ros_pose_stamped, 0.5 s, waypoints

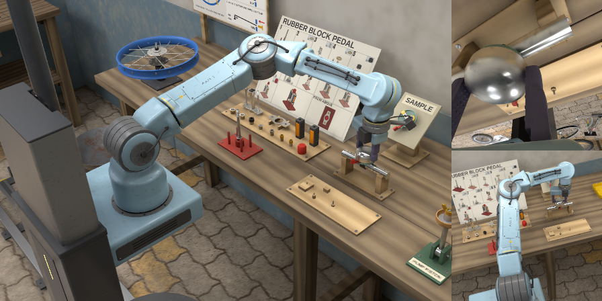R 565 -365 913, 1 0 -100, -29 -96 0, 55. Camera -431 -1065 1768, 49 66 -57, 77 -63 -7
pose: {position: {x: 0.5647, y: -0.3652, z: 0.9128}, orientation: {x: -0.989, y: 0.148, z: -0.002, w: 0.002}}
gripper: {position: 0.0555}

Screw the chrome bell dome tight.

pose: {position: {x: 0.5440, y: -0.3431, z: 0.9128}, orientation: {x: -0.769, y: 0.639, z: -0.001, w: 0.001}}
gripper: {position: 0.0498}
